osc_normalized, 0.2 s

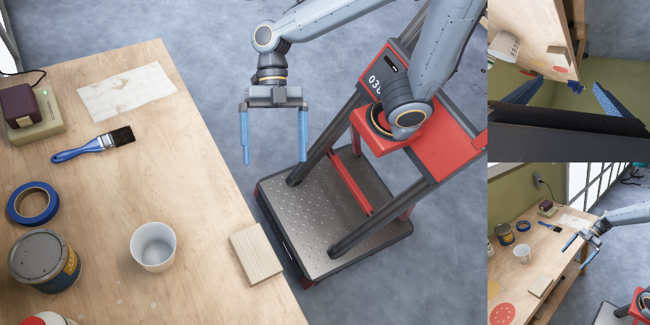R 514 36 169, 29 80 -53, -96 27 -11, 128. Camera 845 373 935, -29 -40 -87, -89 44 10

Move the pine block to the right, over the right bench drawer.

[0.184, 0.202, -0.077, -0.202, 0.071, 0.075, -1.00]
